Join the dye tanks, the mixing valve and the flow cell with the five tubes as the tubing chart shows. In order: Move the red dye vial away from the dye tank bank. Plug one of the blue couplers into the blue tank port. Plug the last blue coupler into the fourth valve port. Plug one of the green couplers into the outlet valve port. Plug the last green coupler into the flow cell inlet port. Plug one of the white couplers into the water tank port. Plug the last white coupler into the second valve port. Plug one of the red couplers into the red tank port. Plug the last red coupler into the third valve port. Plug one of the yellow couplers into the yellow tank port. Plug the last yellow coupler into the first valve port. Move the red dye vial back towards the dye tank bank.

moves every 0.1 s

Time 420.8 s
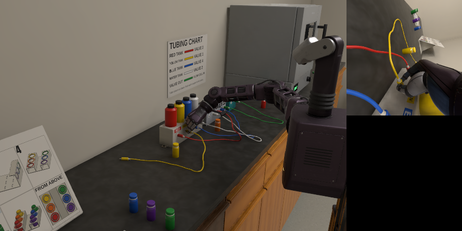C521 R520652599455585526450500414001t515531604i515551606m506537553r491536547l482535543e607600581

hold
hold
R498500499t499510497i501488496
R500500498t500504499i500496499
Rt500499500i500501500
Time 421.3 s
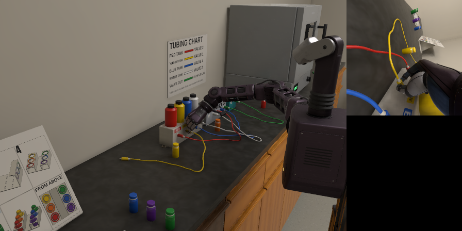C521 R520652599455585526450500414002t515530604i515551606m506537553r491536547l482535543e607601581

R500500499500499500500t500497500i500503500
Rt500495500i500505500
R500498498t499489500i499510499m500499504r500498502l500500502
R501491497t498491500i498508499m500499506r500498505l500499503
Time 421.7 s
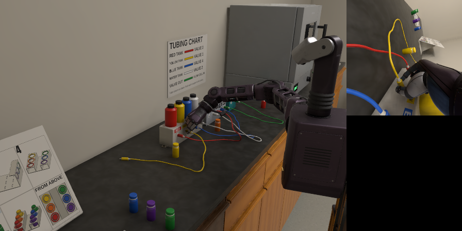C521 R520652599455585526450500413010t515525604i515557606m506537554r491536547l482535543e607601581

R503484497i498504499m500499506r500500504l501498505
R505482496m500500505r500500503l500499503
R506483495r500500502
R505490495l500500501
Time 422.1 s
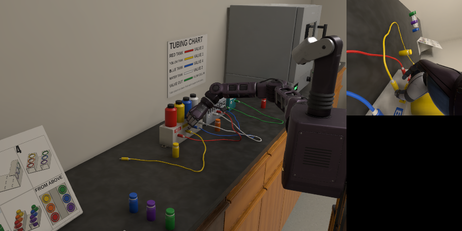C521 R521646598455585526450500413018t513518604i513561605m506536561r492534552l481533547e610599581

Rm500500501r500500502
Rl501500501
Rr500500502l501500501
Rl500500501
R500499499t500499500i500501501m500500501l500500501
Rt500493501i501508502m499501510
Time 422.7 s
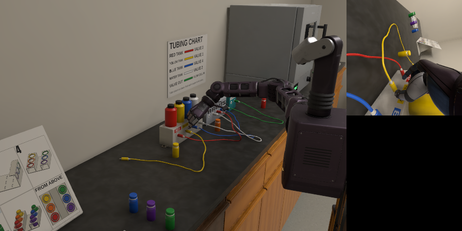C521 R522645598455585526450500413018t513518604i513561605m506536562r492534555l482533549e611599581

Rt500483502i503516502m498513530
Rt500476500i504523499m499532540
Rt500478497i505520497m500549531l500500501
Ri505512497m501538515
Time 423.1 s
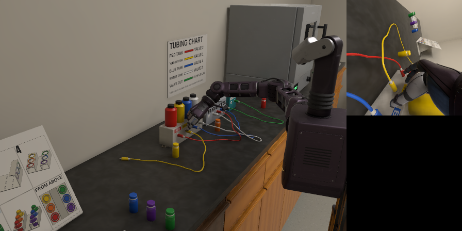C521 R522645598455585526450500413065t513496605i517584606m504564603r492534555l482533549e611599581

Rm501525502
hold
Rt500499500i500501500m501506499
hold
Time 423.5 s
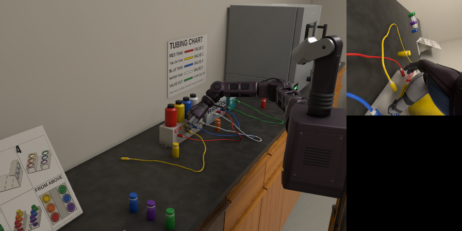C521 R522645598455585526450500413081t513489603i520589604m505589605r492534555l482533550e611599581

Rm500501500
hold
Rt500507501i500494501m500492500
R500500499500501500500t500512501i500488501m500488500
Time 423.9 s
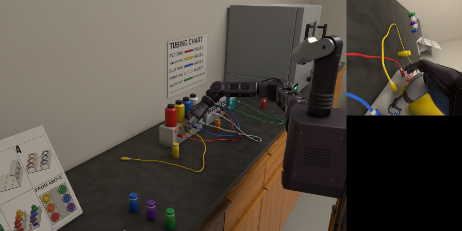C521 R522645598455585526450500413081t513493604i520586605m505586605r492534555l482533550e611599581

R500500499501501501500t500513501i500487501m500488500
R500501498501501501500t500513500i500489500m500488500
R500501498501501502500t500513500i500489500m500488500
R499502498501502502500t500513500i500489500m500488500
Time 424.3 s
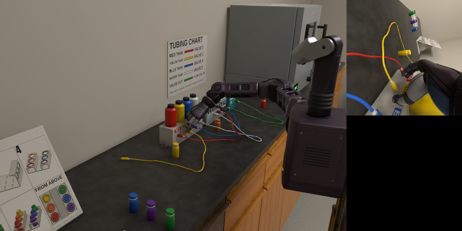C521 R522646598454584528449500414049t513509604i520570606m505570605r492534555l482533550e612599581

R499502499501502502500t500513500i500489500m500488500
R499502499501502501500t500507500i500492500
R500502499501502502500t500504499i500498499m500498499l501500499
R500502499502502502500t500503500i500495500m500496500l501500500
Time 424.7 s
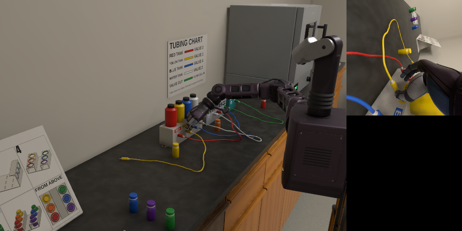C521 R521647598453583530446500416031t513518604i520562605m505561605r492534555l482533550e613600581

R500502499502502502500
R499502498501502502500t500503500i500497500m500498500
R499502498501502502500t501512497i499494498m500494498r500500498l500500498
R499502498501502501500t500503500i500498500m500498500r500499500l500499500
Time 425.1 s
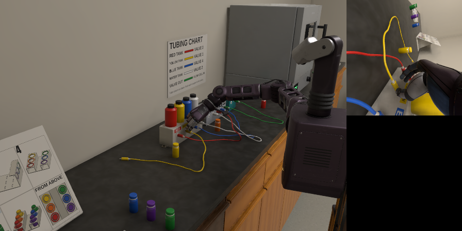C521 R521648598451581533444500417018t513526603i519556604m505556604r492534554l482533549e614600581

R500502499501502501500t501507498i500496499m500496499r500500499l500500499
R500501499501501501500t499494501i501503501m500502501r500500501l500500501
R500502499501501501500r500500501
R499503499
